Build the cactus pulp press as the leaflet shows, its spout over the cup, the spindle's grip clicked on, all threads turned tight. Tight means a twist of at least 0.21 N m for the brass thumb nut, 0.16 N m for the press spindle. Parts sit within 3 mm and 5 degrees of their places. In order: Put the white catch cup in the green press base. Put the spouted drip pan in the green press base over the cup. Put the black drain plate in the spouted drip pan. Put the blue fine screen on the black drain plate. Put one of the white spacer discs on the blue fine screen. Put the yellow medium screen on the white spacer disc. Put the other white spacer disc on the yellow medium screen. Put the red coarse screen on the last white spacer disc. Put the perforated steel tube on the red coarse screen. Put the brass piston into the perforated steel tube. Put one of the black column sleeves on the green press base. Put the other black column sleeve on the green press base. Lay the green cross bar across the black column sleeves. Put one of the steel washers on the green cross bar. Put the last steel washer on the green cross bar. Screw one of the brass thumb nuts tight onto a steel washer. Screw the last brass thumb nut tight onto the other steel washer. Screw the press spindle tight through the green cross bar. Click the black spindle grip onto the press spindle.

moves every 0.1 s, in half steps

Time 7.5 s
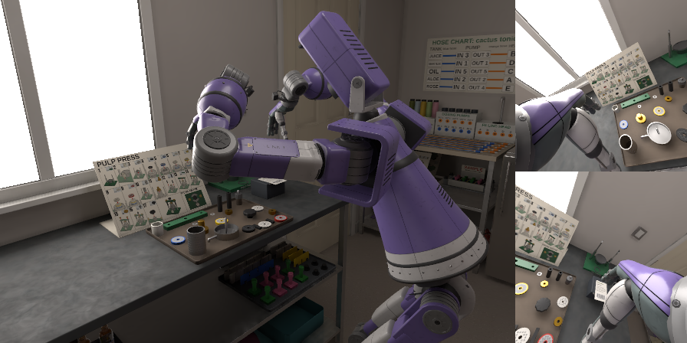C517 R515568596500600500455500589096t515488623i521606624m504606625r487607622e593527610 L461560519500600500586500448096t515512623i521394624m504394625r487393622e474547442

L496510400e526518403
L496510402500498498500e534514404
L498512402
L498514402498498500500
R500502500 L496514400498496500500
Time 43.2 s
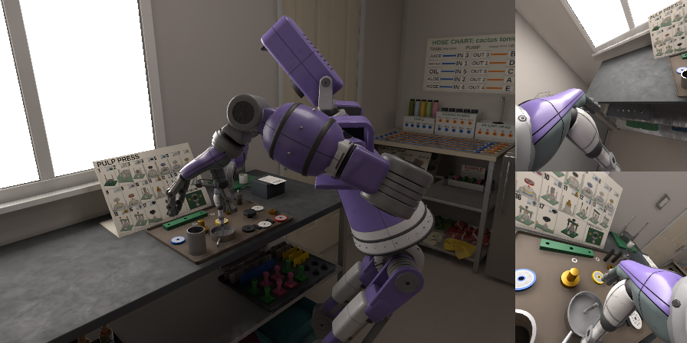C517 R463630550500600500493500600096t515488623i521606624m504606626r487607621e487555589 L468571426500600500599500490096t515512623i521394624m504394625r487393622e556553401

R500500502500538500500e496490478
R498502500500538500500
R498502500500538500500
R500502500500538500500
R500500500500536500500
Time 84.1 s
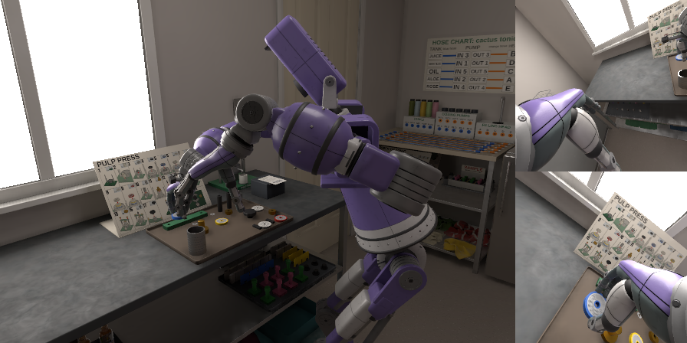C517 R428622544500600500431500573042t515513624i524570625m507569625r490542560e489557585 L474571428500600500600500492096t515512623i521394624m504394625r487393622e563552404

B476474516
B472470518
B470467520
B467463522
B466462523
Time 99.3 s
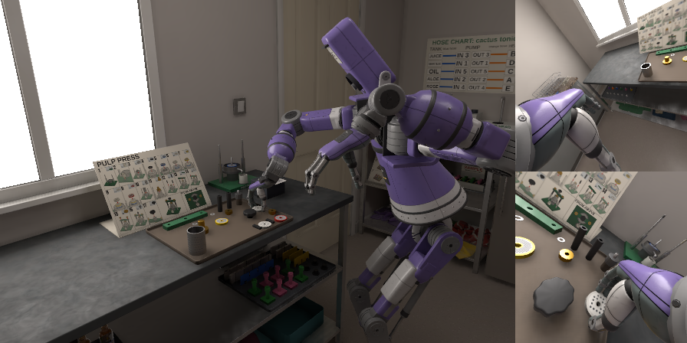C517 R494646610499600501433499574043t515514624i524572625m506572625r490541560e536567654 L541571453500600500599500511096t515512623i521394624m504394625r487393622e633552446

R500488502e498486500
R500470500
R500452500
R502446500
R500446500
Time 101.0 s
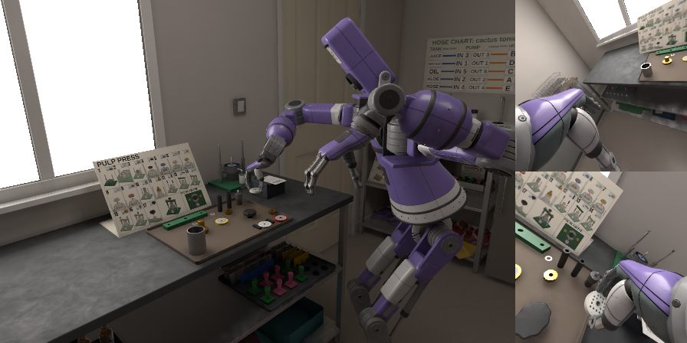C517 R491627617500600500432500573043t515514625i524572625m506572625r490541560e541556663 L541571453500600500599500511096t515512623i521394624m504394625r487393622e633552446

R468460596500496500500
R466460600500494500500
R466460598500494500500
R466458598500494500500
R464458600t499507499i499496499r500501499e544484534
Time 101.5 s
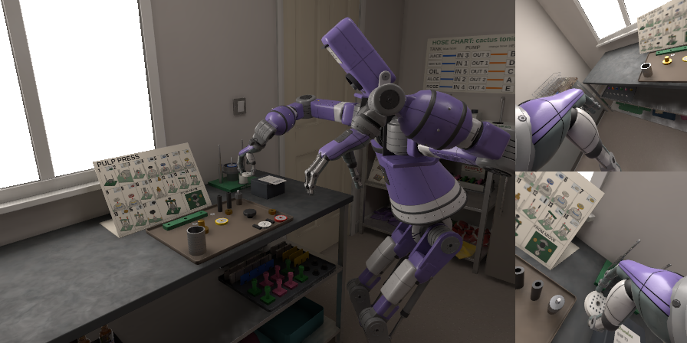C517 R482616643500600500428500569043t515514625i524572625m506572625r490541560e555552676 L541571453500600500599500511096t515512623i521394624m504394625r487393622e633552446

R464458602500496502500e539486528
R464460602500494502500e530490521
R466462600500494500500
R465464604500494500500
R465472604500494502500
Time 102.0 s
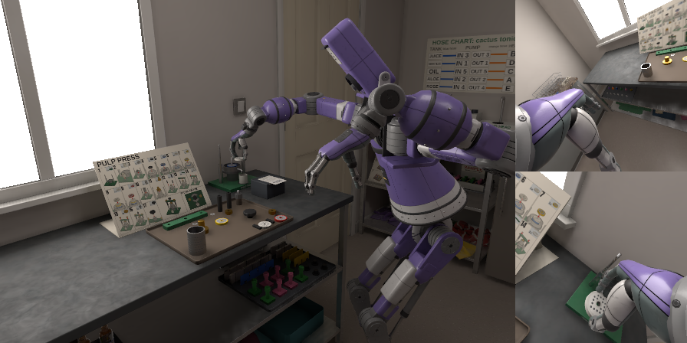C517 R473606670500600499425501566043t514514624i524572625m506572625r490542559e562549682 L541570453500600500599500511096t515512623i521394624m504394625r487393622e632552446

R465482606502494502500
R465490604
R464496598500496500500
R467502590500494502500t502507500
R477518569
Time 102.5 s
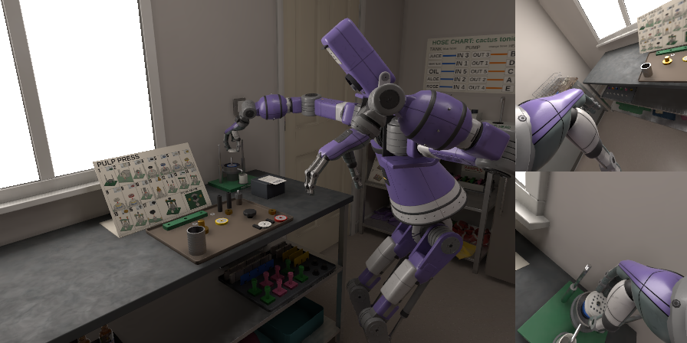C517 R464603697500600499422501562043t514514624i524572625m506572625r490542559e559551679 L541571453500600500599500511096t515512623i521394624m504394625r487393622e632552446

R484530544502498502500
R490530521
R495524509
hold
R500504500
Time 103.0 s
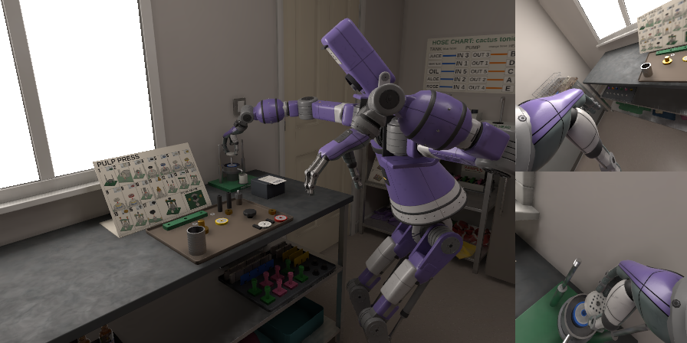C517 R461609703500600500421500561043t515514625i524572625m506572625r490542559e555554677 L541571453500600500599500511096t515512623i521394624m504394625r487393622e632552446

hold
hold
hold
R500508500
R500516500
R500518500500500498500
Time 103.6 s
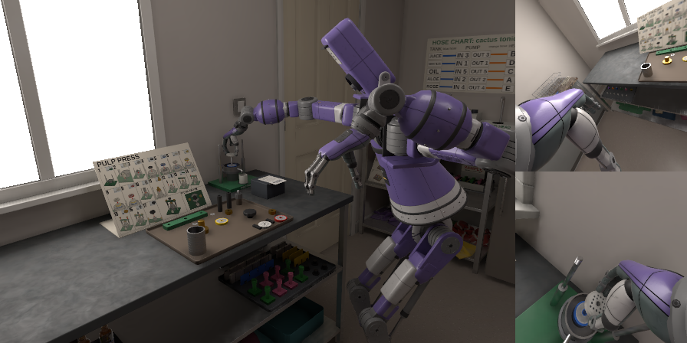C517 R461611703499600500421499561043t515514625i524572625m506572625r490542559e555555677 L541571453500600500599500511096t515512623i521394624m504394625r487393622e632552446

R500516500
R498512500
R500510500t500507499m501497499
R500506498
hold
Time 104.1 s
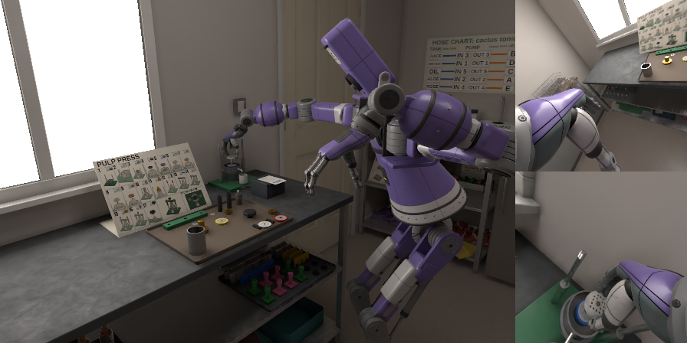C517 R461614703500600500421500561043t515514625i524572625m507572625r490542559e555556677 L541571453500600500599500511096t515512623i521394624m504394625r487393622e632552446

hold
hold
R500516500
R500534500
R500540500e495508494
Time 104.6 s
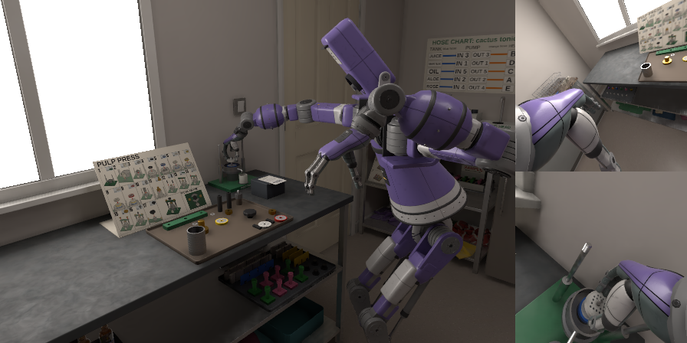C517 R461618703500600500421500561043t515514624i524572625m507572625r490542559e554557676 L541571453500600500599500511096t515512623i521394624m504394625r487393622e632552446

R500534498
R500524498
R500520500
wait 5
Rt500504500i500498500m500499500
Rt500499500i500499500m500499500
Ri500501500m500501500
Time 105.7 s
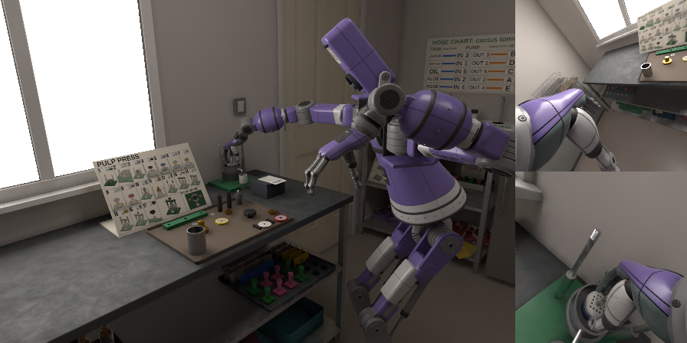C517 R461623703500600500421500561044t514513624i524572625m507572625r490542559e553559675 L541571453500600500599500511096t515512623i521394624m504394625r487393622e633552446

Rt500498500i500502500m500502500
Rt500498500i500503500m500503500
Rt500497500i500503500m500503500
Ri500506500m500506500r500499501
Rt501500500i500506500r500499504
Rt501502500r500499505
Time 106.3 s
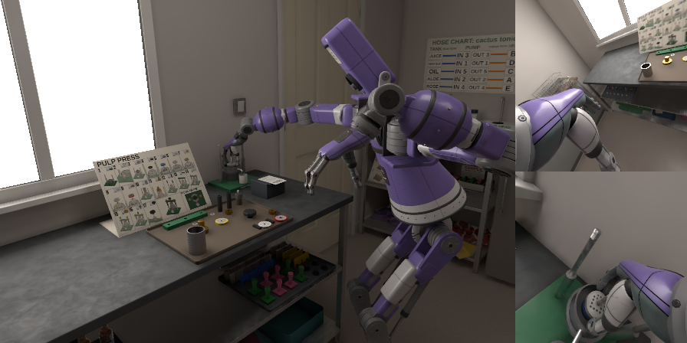C517 R461623703500600500421500561055t515510624i524580625m507580625r490541561e553559675 L541571453500600500599500511096t515512623i521394624m504394625r487393622e633552446

Rm499502500r500499505
R500488500t500502500i499501500
R500466500r500499502
R502446500t500501500
R502434498r500500501
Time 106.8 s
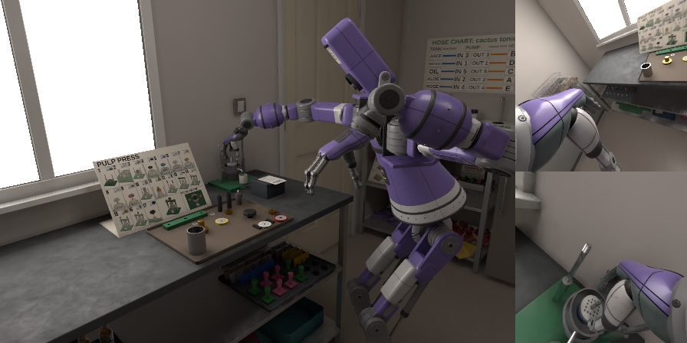C517 R462615703500600500421500561054t515512624i523581625m506581625r490540566e554556676 L541571453500600500599500511096t515512623i521394624m504394625r487393622e633552446

R506438483
R518456458500498500500
R531478434t500498500i500502500m500503500
R540492415500498500500
R542500401
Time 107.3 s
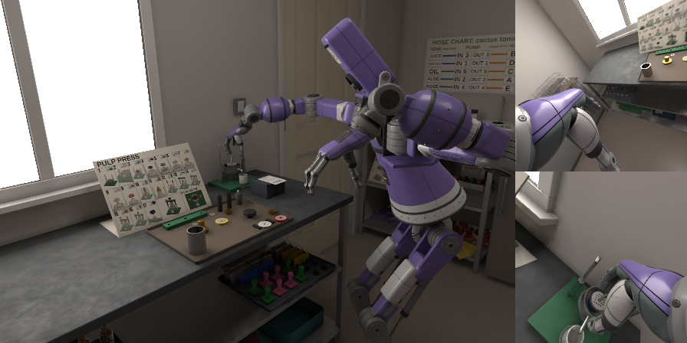C517 R468607688499600501420499560057t515511624i523583625m506583625r490540566e562551682 L541571453500600500599500511096t515512623i521394624m504394625r487393622e633552446

R543502395498498498500
R535504394498498498500
R527508391e489490493
R514514386500496498500
R500516387
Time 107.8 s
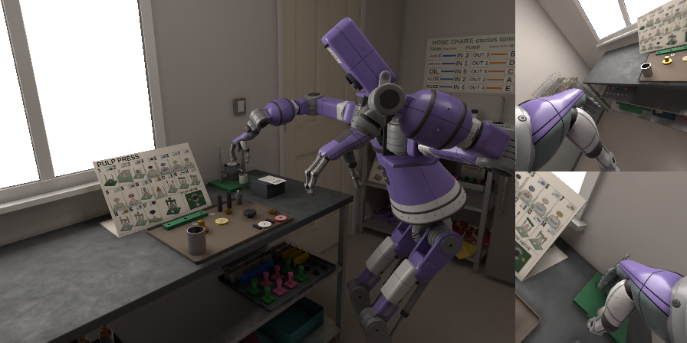C517 R475609659500600501419499559057t515511624i523583625m506584625r490540566e563550682 L541571453500600500599500511096t515512623i521394624m504394625r487393622e633552446

R490522386
R481522389498498500500
R477524392e436496444
R475526390500496500500
R477524394
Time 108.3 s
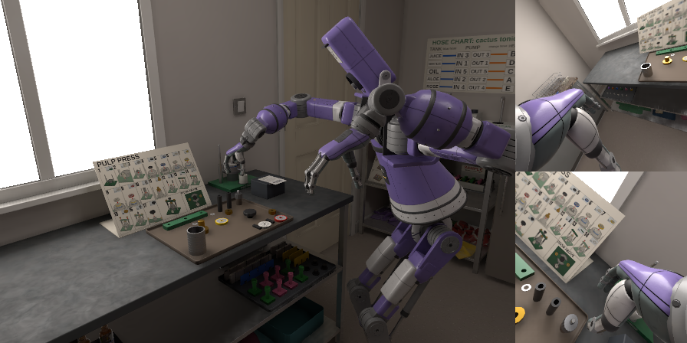C517 R470615630500600500418500557057t515511624i523583625m506584625r490540566e547550669 L541571453500600500599500511096t515512623i521394624m504394625r487393622e633552446

R477526392
R475522394500498500500
R477524394
R477522392498496500500
R477524390
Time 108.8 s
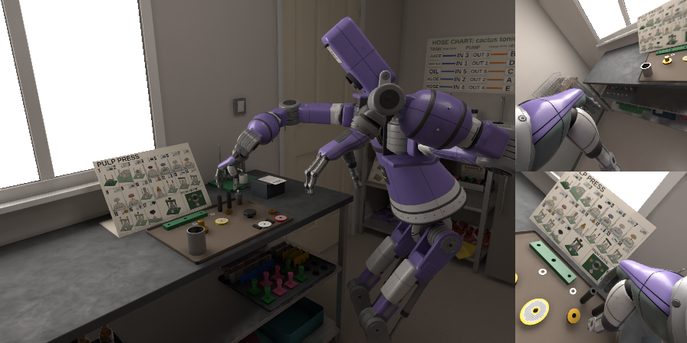C517 R464621601500600500417500555057t515511624i523583625m506584625r490540566e532554647 L541571453500600500599500511096t515512623i521394624m504394625r487393622e633552446

R477524396
R478522404500498502500
R482526421
R488534447502498504500
R495538468
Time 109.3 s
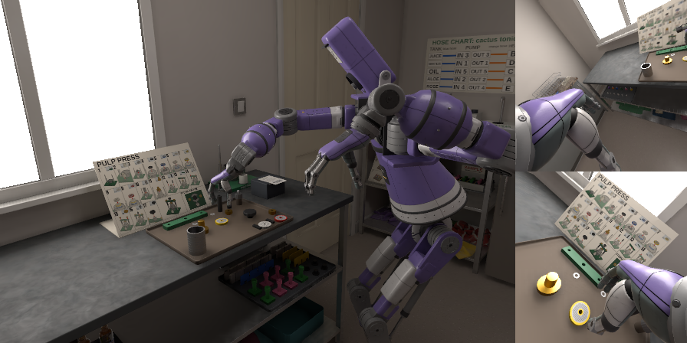C517 R459629581499600501416499554058t515511624i523583625m506584625r490540566e526560626 L541571453500600500599500511096t515512623i521394624m504394625r487393622e633552446

R497530486
R500518496
R500508500500500502500
hold
R500500502
hold
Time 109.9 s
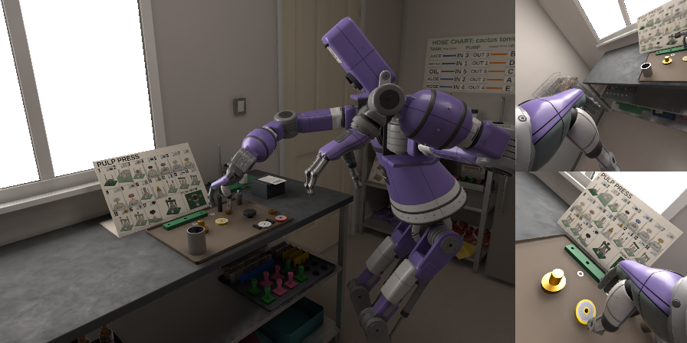C517 R459633580498600501416498554058t515511624i523583625m506584625r490540566e526563623 L541571453500600500599500511096t515512623i521394624m504394625r487393622e633552446

hold
hold
R500516500
R500532500
R500546500
R498546500
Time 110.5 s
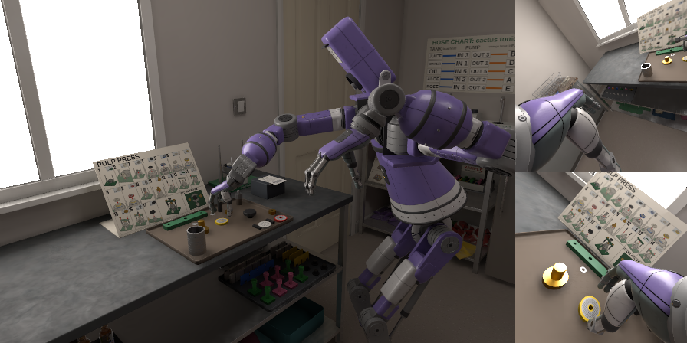C517 R459640580498600501416498554058t515511624i523583625m506584625r490540566e526566622 L541571453500600500599500511096t515512623i521394624m504394625r487393622e633552446

R500544500
R500534500
R500524500
R500514500
R500508500
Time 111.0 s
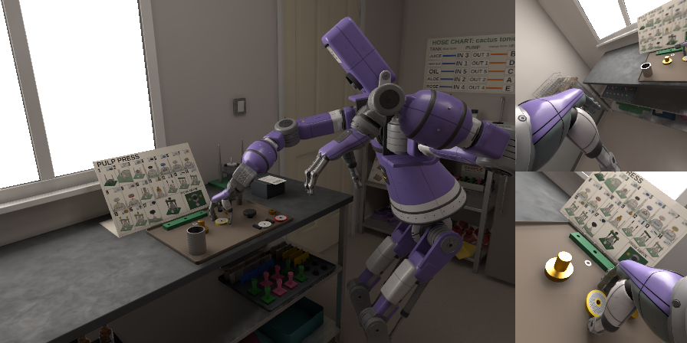C517 R459646580498600501416498554058t515510624i523583625m506584625r490540566e527571620 L541570453500600500599500511096t515512623i521394624m504394625r487393622e633552446

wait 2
Rt500503500i500497500m500497500
Rt500506500i500495500m500495500
hold
Ri500495500m500495500
Ri500495500m500495500
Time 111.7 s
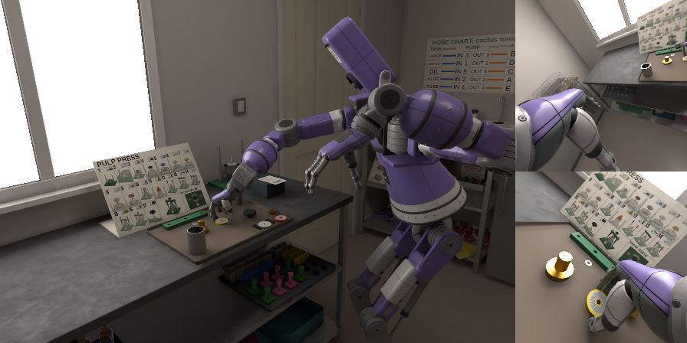C517 R459646580499600501416498554051t515513624i523578625m506579625r490540566e527571620 L541571453500600500599500511096t515512623i521394624m504394625r487393622e633552446

Rt500505500i500495500m500495500
Ri500495500m500495500
Rt500505500i500495500m500495500
Rt500501500i500495500m500495500
Rt500503500i500499500m501500500
Rt501507499i500498499m500499499r500500498
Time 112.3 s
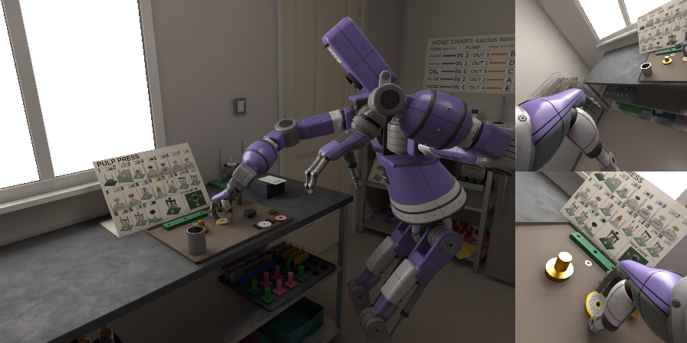C517 R459646580498600501416498554044t515513625i524571626m506572626r490540566e527571620 L541571453500600500599500511096t515512623i521394624m504394625r487393622e633552446

Ri500499499r500500497
Rt501509499i500497499m500497499
Rr500500497
Rr500500497
hold
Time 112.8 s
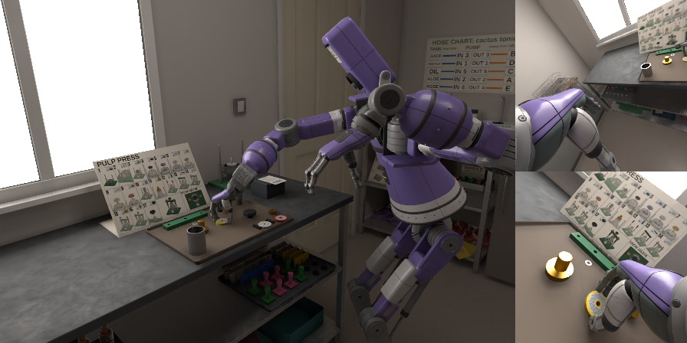C517 R459646580499600501416498554043t515514624i524572625m506572625r490540561e527571620 L541571453500600500599500511096t515512623i521394624m504394625r487393622e633552446

hold
R500486502r500501498
R500468502
R500452500
R500448500
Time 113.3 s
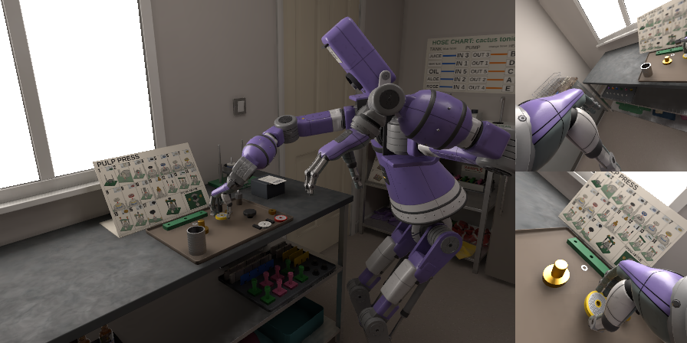C517 R459639580498600501416498554042t515515624i524572625m506572625r490541559e526567622 L541570453500600500599500511096t515512623i521394624m504394625r487393622e633552446

R500448500
R500450500
R500462500
R500476500
R500490500
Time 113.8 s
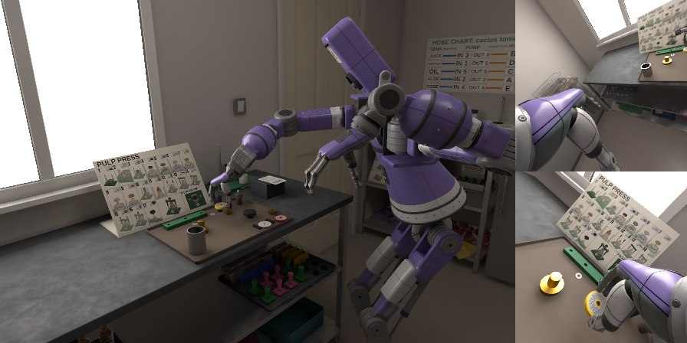C517 R459629580498600501416498554042t515515624i524572625m506572625r490541559e526561624 L541571453500600500599500511096t515512623i521394624m504394625r487393622e633552446

hold
R500500498
hold
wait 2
R504496518498500498500
R508490537498500496500
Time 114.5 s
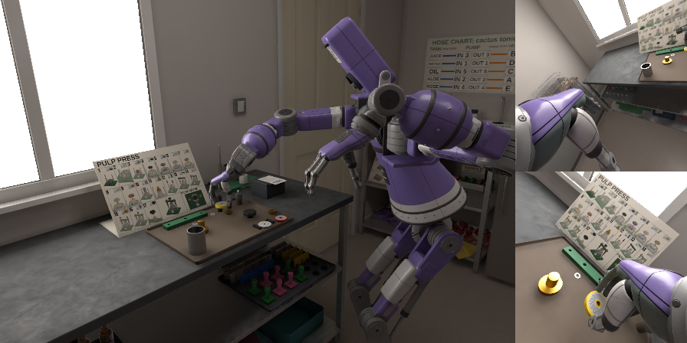C517 R460629582499600500416499554042t515515624i524572625m506572625r490541559e526561625 L541571453500600500599500511096t515512623i521394624m504394625r487393622e633552446

R512480561
R516476579500502498500
R520472594
R522470600500502500500
R523468602500502500500
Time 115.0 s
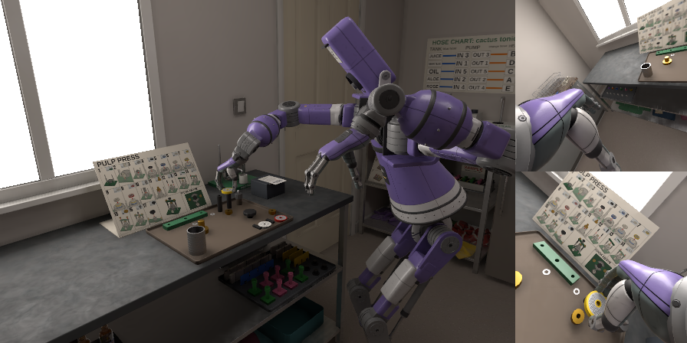C517 R464622605499600500417499555042t515515624i524572625m506572625r490541559e531555646 L541571453500600500599500511096t515512623i521394624m504394625r487393622e633552446

R523470604e543472584
R522470600500502498500
R522468598500504498500
R520468600
R520470600
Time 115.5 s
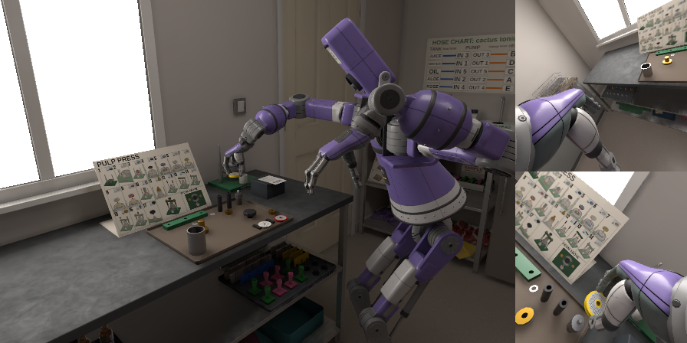C517 R470613632500600500418500557042t515515624i524572625m506572625r490541559e544550666 L541570453500600500599500511096t515512623i521394624m504394625r487393622e633552446

R523470602500502500500
R522470600
R521470602500504500500
R514472601
R505476604
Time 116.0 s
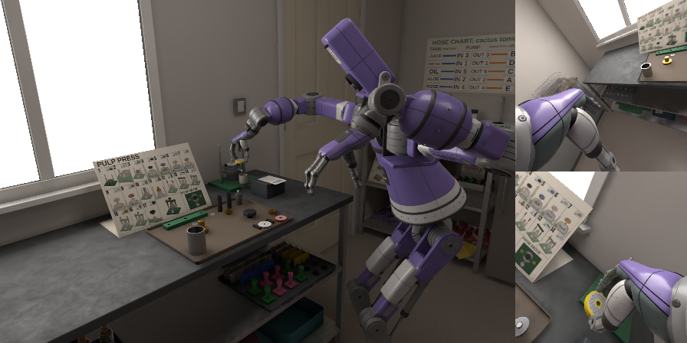C517 R475606659500600499419500558042t515515624i524572625m506572625r490541559e561550681 L541571453500600500599500511096t515512623i521394624m504394625r487393622e633552446

R495482605502502498500e534496521
R483486604e515494509
R471490604500504500500
R464498600
R460500595
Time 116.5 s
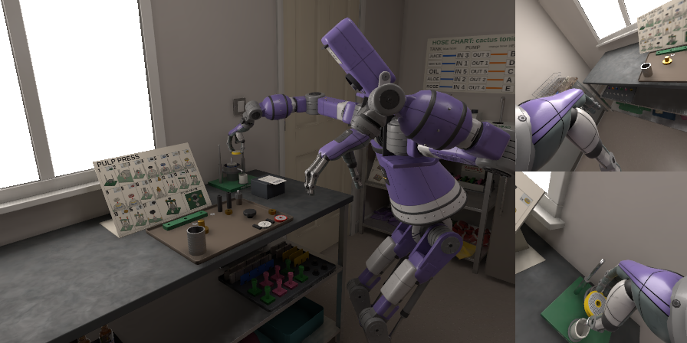C517 R470603684501600499420501560042t515515624i524572625m506572625r490541559e564550683 L541571453500600500599500511096t515512623i521394624m504394625r487393622e633552446

R459502591502502502500
R462504580
R472518559
R482530538
R490530517
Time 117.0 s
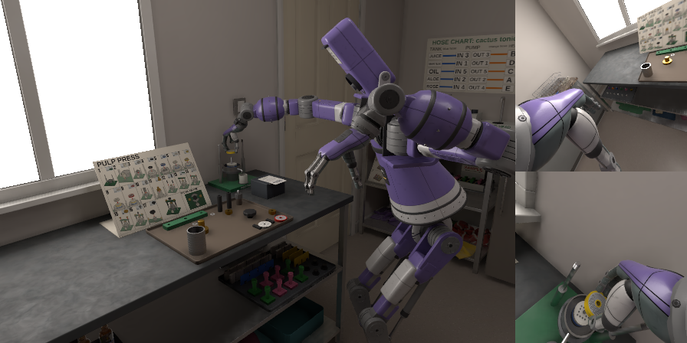C517 R461607703500600500420500561042t515515624i524572625m506572625r490541559e556553677 L541571453500600500599500511096t515512623i521394624m504394625r487393622e633552446

R494520505
R498510500500502500500
R500504500
hold
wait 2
R500508498
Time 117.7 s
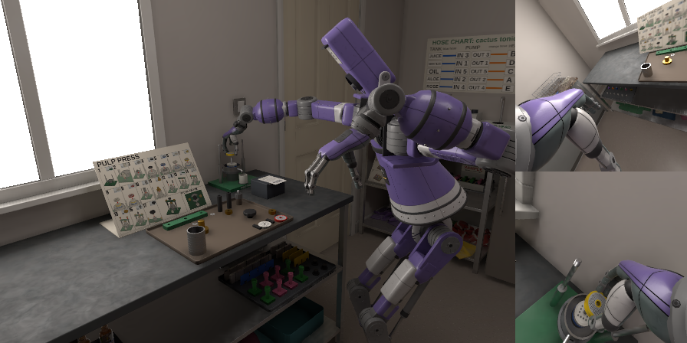C517 R461609704500600500421500561042t515515624i524572625m506572625r490541559e555554677 L541571453500600500599500511096t515512623i521394624m504394625r487393622e633552446

R502516498
R502518500
R500514500
R500512500
R500510500
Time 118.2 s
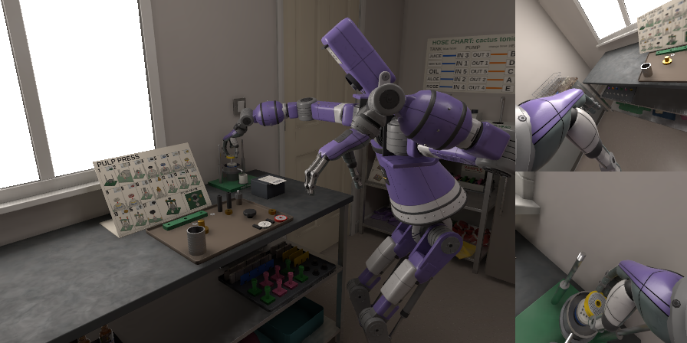C517 R461613703500600500421500561042t515515624i524572625m506572625r490541559e555555677 L541571453500600500599500511096t515512623i521394624m504394625r487393622e633552446

hold
hold
hold
R500514498
R500528498
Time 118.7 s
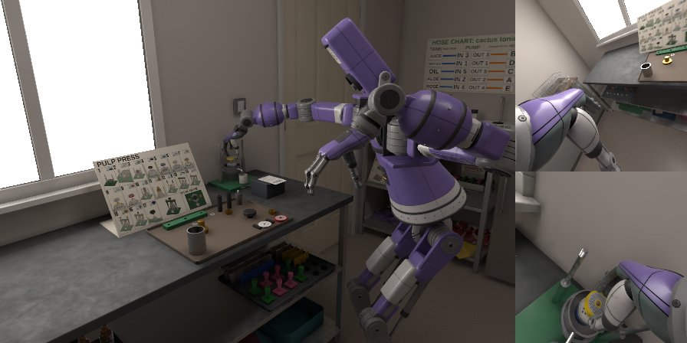C517 R461616703500600500421500561042t515515624i524572625m506572625r490541559e554556677 L541571453500600500599500511096t515512623i521394624m504394625r487393622e633552446

R500532500
R500528500
R500520500
R500512500
R500506500
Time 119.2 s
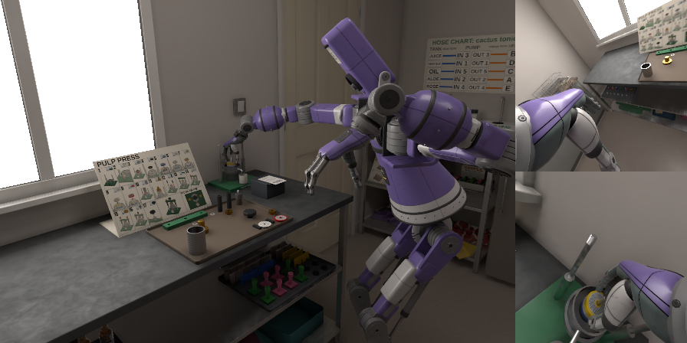C517 R461621703500600500421500561042t515515624i524572625m506572625r490541559e554559676 L541571453500600500599500511096t515512623i521394624m504394625r487393622e633552446

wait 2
Rt501503500i499498500m500499500
Rt499500500i500499500m500499500
Rt500499500i500501500m500501500
Rt500498500i500502500m500502500
Rt500498500i500503500m500503500
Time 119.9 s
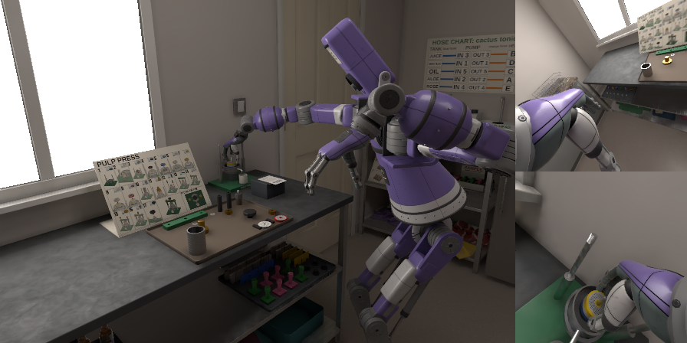C517 R461621703500600500421500561046t515513624i524574625m506574625r490541559e554559676 L541571453500600500599500511096t515512623i521394624m504394625r487393622e633552446

Rt500497500i500503500m500503500
Ri500506500m500506500r500500502
Rt501500500r500499504
Rt500502500i500504500m500504500r500499505
Rm500502500r500499504
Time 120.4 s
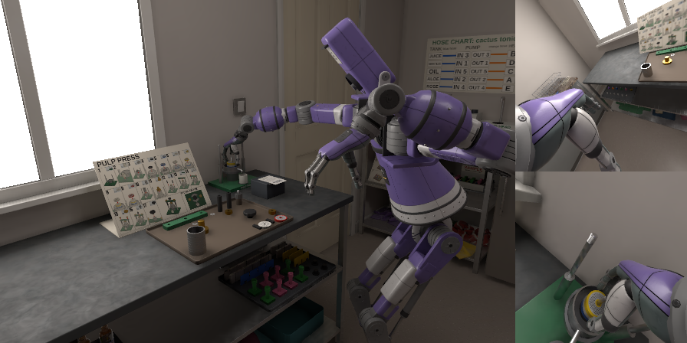C517 R461621703500600500421500561053t515512624i524580625m506580625r490540563e554559676 L541571453500600500599500511096t515512623i521394624m504394625r487393622e633552446

R500488498r500500503
R500466498
R502446498
R506436495r500500501
R518446478500502500500t500499500i500502500m500501500e530470519
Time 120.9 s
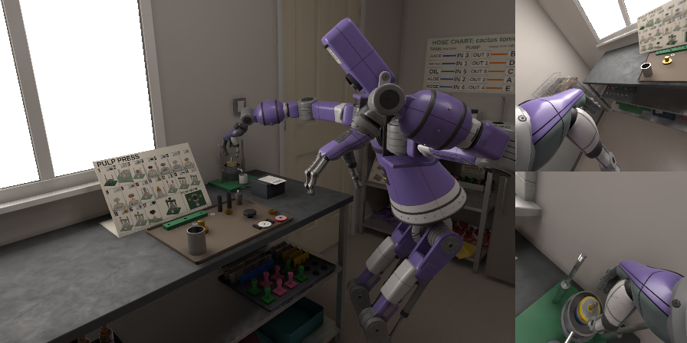C517 R462610702500600500421500561053t515513624i524580625m506581625r490540566e556555677 L541571453500600500599500511096t515512623i521394624m504394625r487393622e633552446

R536466458500506500500e541472528
R552488438500510500500
R564494421500512500500
R570504414500512498500
R567502413498514498500
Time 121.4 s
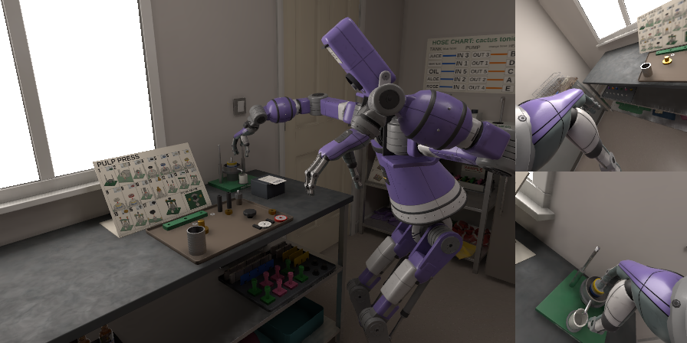C517 R477607684499600501427499569055t515512624i524582625m507582625r490540566e568551685 L541571453500600500599500511096t515512623i521394624m504394625r487393622e633552446

R565504409498514498500
R559506405500514498500
R548512401500514498500
R537520396498514498500e466492483
R527524395498512498500e449490471
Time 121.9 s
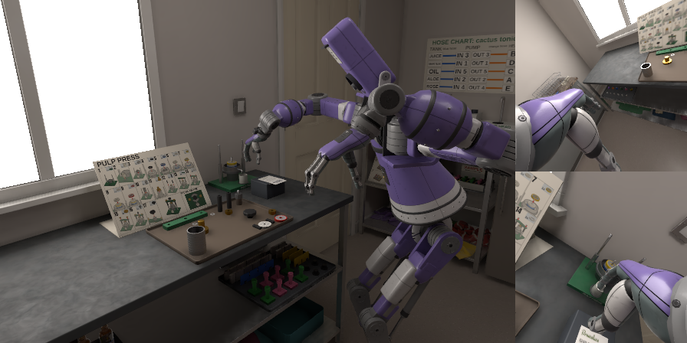C517 R491610658499600500437499578055t515512624i524582625m507582625r490540566e568551685 L541571453500600500599500511096t515512623i521394624m504394625r487393622e633552446

R519526393500512498500e433494459
R515528390500514498500e424498450
R513530390500514498500
R513530390500514498500
R511526390498512500500
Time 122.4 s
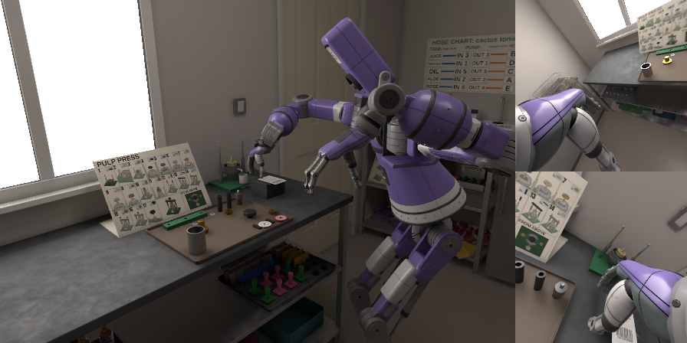C517 R495617629500600500447499585055t515512624i524582625m507582625r490540566e549551671 L541570453500600500599500511096t515512623i521394624m504394625r487393622e633552446

R511528390498512500500
R511528392500514498500e432512410
R511528394500514498500e437498400
R513528390500514500500e442488389
R511526392500512500500e455488392
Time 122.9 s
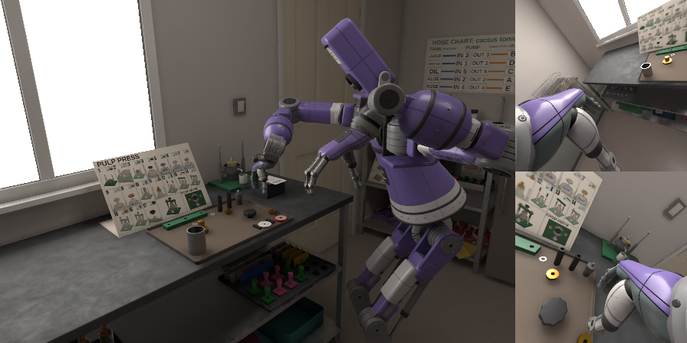C517 R498625600500600501458499591055t515512624i524582625m507582625r490540566e532552647 L541571453500600500599500511096t515512623i521394624m504394625r487393622e633552446

R511526392500512500500e464488387
R511526396498512500500e472504388
R510524404498512500500e482522401
R510520419500510500500e492524418
R507516433500508500500e497522434
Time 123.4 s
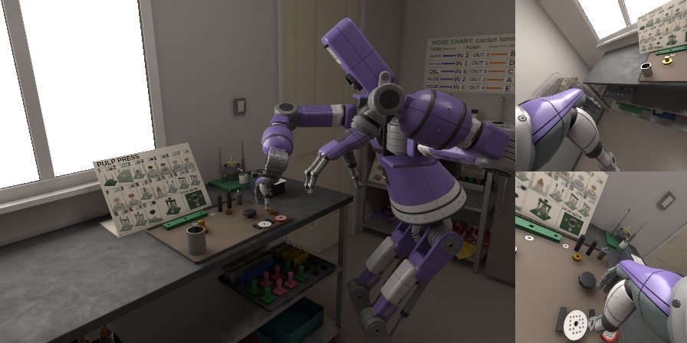C517 R500631575500600501468499595055t515512624i524582625m507582625r490540566e525554619 L541570453500600500599500511096t515512623i521394624m504394625r487393622e633552446

R505514453500506500500
R503508474502504502500
R501502488
hold
hold
hold
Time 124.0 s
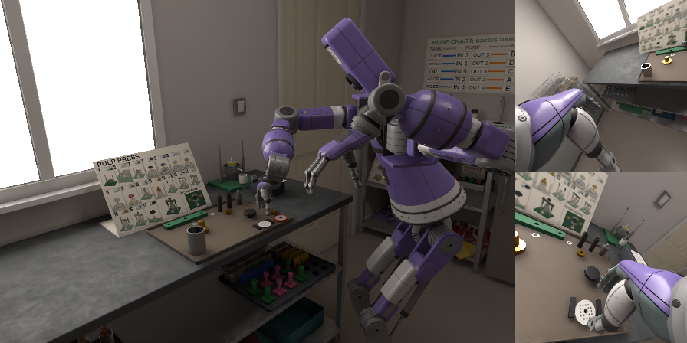C517 R501632570499600502470498595055t515512624i524582625m507582625r490540566e525557611 L541571453500600500599500511096t515512623i521394624m504394625r487393622e633552446

hold
hold
R500516500
R498534500
R498546500
R498548500
